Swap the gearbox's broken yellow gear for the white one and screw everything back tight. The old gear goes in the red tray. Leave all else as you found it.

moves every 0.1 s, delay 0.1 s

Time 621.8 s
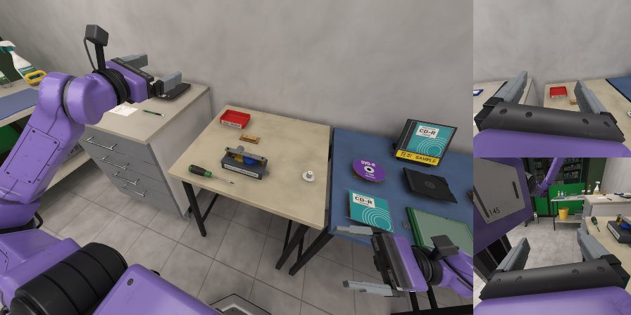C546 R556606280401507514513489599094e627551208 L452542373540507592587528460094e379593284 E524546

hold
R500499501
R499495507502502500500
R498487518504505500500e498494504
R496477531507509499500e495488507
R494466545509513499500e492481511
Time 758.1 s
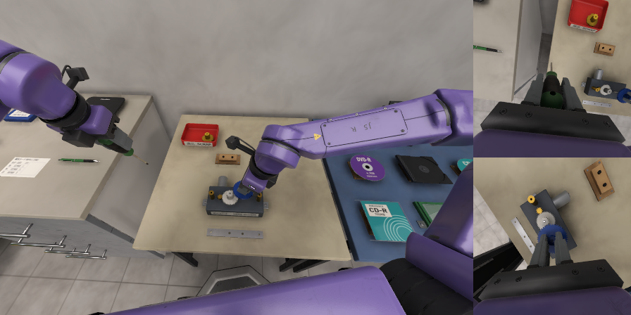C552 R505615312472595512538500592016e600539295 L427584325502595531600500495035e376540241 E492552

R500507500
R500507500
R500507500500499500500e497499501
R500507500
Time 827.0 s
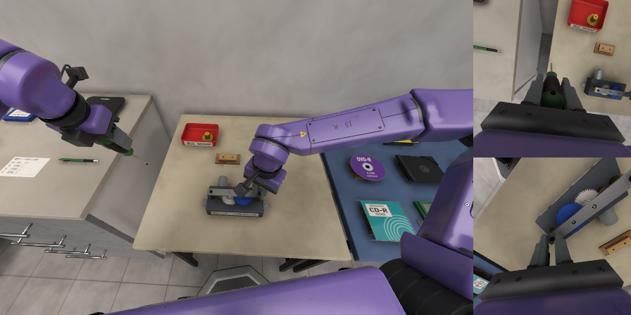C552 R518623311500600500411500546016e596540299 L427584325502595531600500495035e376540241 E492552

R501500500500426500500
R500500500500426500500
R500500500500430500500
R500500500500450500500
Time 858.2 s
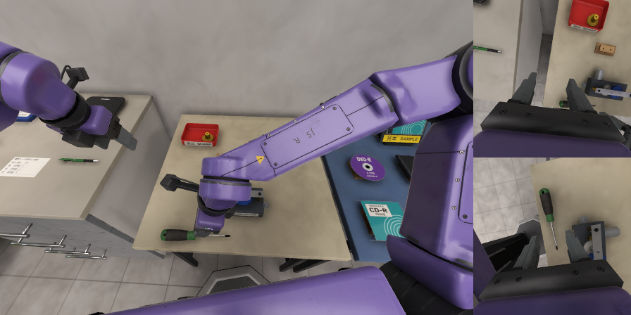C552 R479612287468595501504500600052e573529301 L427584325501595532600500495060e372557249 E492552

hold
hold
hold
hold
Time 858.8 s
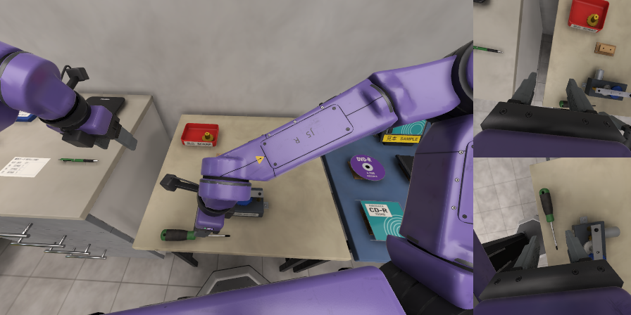C552 R479612287468595501504500600052e573529301 L427584325501595532600500495060e372557249 E492552

done
